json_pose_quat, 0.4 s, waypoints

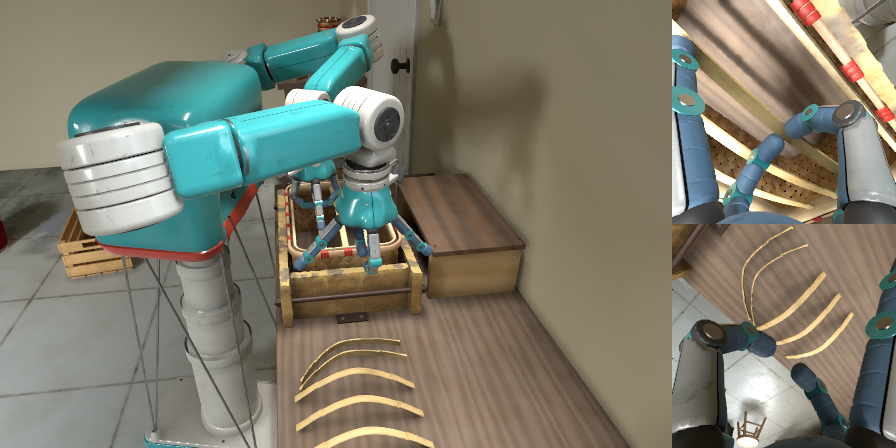R 415 -336 227, -1 0 -100, 32 -95 -1, 21, tips 0 -17 111, 92 0 112, 0 17 111, -95 0 110. L 287 -19 145, 3 1 -100, -97 -25 -4, 7, tips 0 11 111, 83 0 119, 0 -9 111, -83 0 118. Base. Camera 467 -929 628, -14 86 -49, 99 14 -3
{"right": {"position": [0.415, -0.336, 0.227], "rotation": [0.002, -0.987, -0.160, 0.004], "gripper": 0.021, "thumb": [0.000, -0.017, 0.111], "index": [0.092, 0.000, 0.112], "middle": [0.000, 0.017, 0.111], "ring": [-0.095, 0.000, 0.110]}, "left": {"position": [0.287, -0.019, 0.145], "rotation": [0.015, -0.791, 0.611, -0.010], "gripper": 0.007, "thumb": [0.000, 0.011, 0.111], "index": [0.083, 0.000, 0.119], "middle": [0.000, -0.009, 0.111], "ring": [-0.083, 0.000, 0.118]}, "base": [0.000, 0.000, 0.000]}

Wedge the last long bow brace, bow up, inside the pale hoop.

{"right": {"position": [0.415, -0.336, 0.228], "rotation": [0.001, -0.987, -0.159, 0.005], "index": [0.096, 0.000, 0.109], "ring": [-0.096, 0.000, 0.109]}, "left": {"position": [0.287, -0.017, 0.145], "rotation": [0.014, -0.791, 0.611, -0.011], "gripper": 0.000, "thumb": [0.000, 0.008, 0.108], "index": [0.083, 0.000, 0.118], "middle": [0.000, -0.005, 0.108], "ring": [-0.079, 0.000, 0.120]}}
